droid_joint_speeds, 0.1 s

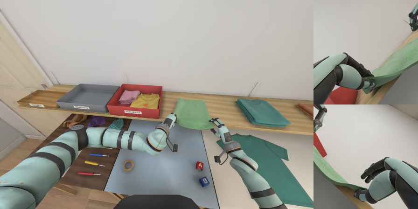R joints -15 32 -3 117 13 7 14, 435 -292 349, 89 22 -40, 39 10 92, 26, tips 13 20 104, 18 59 105, 4 59 105. L joints 60 25 -81 110 0 -79 114, 457 -96 363, 64 -34 -69, -61 33 -72, 0, tips 13 -31 106, 19 -43 106, 7 -41 107. Torso joints 412. Base. Head 0 40. Camera 80 -1 793, 76 0 -65, 0 -100 0

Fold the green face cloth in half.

[0.06, 0.00, -0.01, -0.05, 0.01, -0.02, 0.01, 0.67, 0.000, 0.000, 0.000, 0.000, 0.000, 0.000, 0.000, 0.000, 0.000, 0.00, 0.00, 0.00, 0.00, 0.00, 0.00, 0.00, 1.00, 0.000, 0.000, 0.000, 0.000, 0.000, 0.000, 0.000, 0.000, 0.000, 0.000, 0.000, 0.000, 0.00, 0.00, 0.00]
